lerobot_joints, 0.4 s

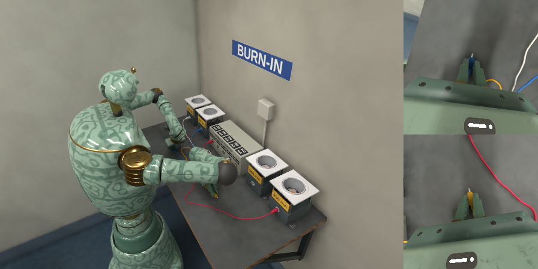R joints 91 31 -116 117 105 -119 32, 390 -217 19, 11 -48 -87, -98 -19 -2, 12. L joints 89 31 -114 119 115 -125 51, 353 224 20, -3 52 -85, 100 7 1, 12. Torso joints 309. Base. Camera 2 -913 960, 35 73 -59, 88 -47 -5
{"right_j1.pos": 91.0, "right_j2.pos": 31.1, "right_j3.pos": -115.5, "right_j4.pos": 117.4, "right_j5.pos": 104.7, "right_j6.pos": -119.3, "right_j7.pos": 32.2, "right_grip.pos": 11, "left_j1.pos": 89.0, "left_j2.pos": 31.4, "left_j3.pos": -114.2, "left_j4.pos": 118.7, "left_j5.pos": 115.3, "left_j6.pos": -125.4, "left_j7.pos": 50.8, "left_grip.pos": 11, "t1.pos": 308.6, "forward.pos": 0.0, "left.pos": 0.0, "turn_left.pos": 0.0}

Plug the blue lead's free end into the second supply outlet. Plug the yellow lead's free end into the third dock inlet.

{"right_j1.pos": 93.2, "right_j2.pos": 33.9, "right_j3.pos": -114.8, "right_j4.pos": 121.7, "right_j5.pos": 102.6, "right_j6.pos": -121.0, "right_j7.pos": 25.0, "right_grip.pos": 0, "left_j1.pos": 92.7, "left_j2.pos": 28.3, "left_j3.pos": -113.0, "left_j4.pos": 120.9, "left_j5.pos": 116.8, "left_j6.pos": -128.6, "left_j7.pos": 45.1, "left_grip.pos": 0, "t1.pos": 308.6, "forward.pos": 0.0, "left.pos": 0.0, "turn_left.pos": 0.0}
